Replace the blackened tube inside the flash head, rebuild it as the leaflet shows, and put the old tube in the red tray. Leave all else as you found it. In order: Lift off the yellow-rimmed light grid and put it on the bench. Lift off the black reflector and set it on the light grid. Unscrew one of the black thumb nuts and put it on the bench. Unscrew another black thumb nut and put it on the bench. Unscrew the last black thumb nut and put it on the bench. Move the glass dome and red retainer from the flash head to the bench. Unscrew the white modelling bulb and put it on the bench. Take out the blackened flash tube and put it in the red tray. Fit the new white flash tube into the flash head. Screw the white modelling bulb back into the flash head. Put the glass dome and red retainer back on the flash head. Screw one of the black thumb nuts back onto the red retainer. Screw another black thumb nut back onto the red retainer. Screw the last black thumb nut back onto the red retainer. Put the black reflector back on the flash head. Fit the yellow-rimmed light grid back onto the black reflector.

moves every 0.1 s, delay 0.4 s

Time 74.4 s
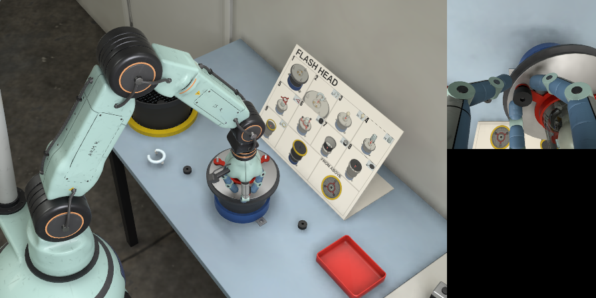C549 R513812490501600500491500600032t500478646i517509646m471508648e457687466

R512501493t500507498m499500500
R501500483t500504499
R494500477t500501500m499500500
R495500482t500499500i498494499
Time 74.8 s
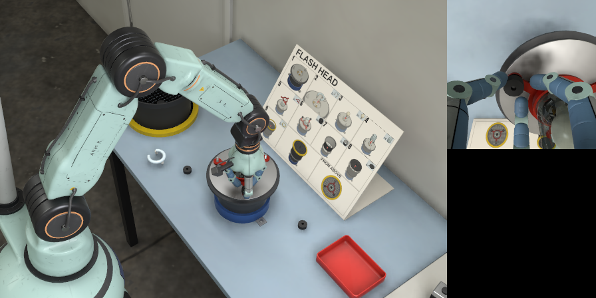C549 R518812492500600500491500600029t500474648i518510646m483511646e462690467

Ri495488498
Rt500499500i492489497
Ri492488497
R500500500i491490496
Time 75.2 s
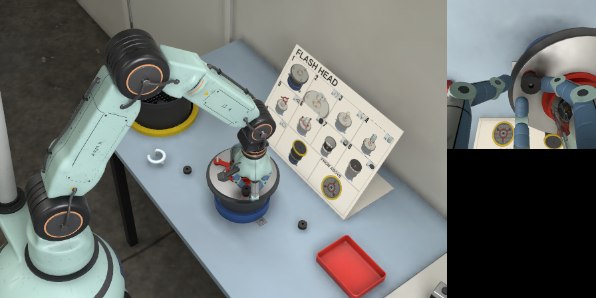C549 R518812487500600501491499600033t500480646i523521648m482511646e461689464

R495500500i491493496
R489500502i492496497
R484500510i496500499
R483500517i502504502
